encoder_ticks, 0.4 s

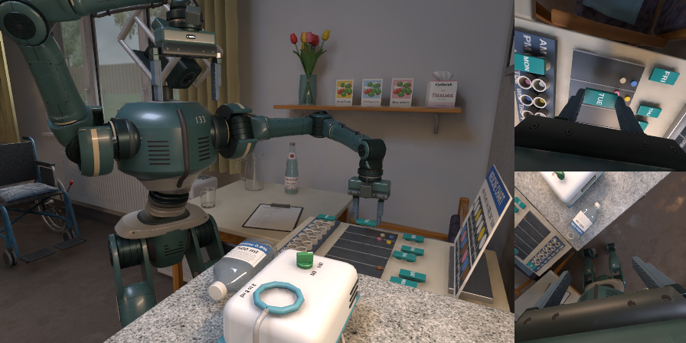R joints 152 20 -110 87 -33 99 -119, 347 -63 1284, 0 0 -100, 0 -100 0, 110. L joints 109 82 -117 101 90 -81 -46, 400 461 923, 1 0 -100, 90 43 1, 55. Torso joints 392. Base. Camera 999 -333 1287, -81 54 -23, 56 83 0
3779,2271,793,3036,1671,3177,696,110,3286,2982,713,3197,3077,1131,1524,55,392,0,0,2048

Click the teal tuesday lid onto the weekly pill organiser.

3779,2271,793,3037,1670,3177,696,110,3275,3121,741,3448,3015,1084,1653,44,392,0,0,2048
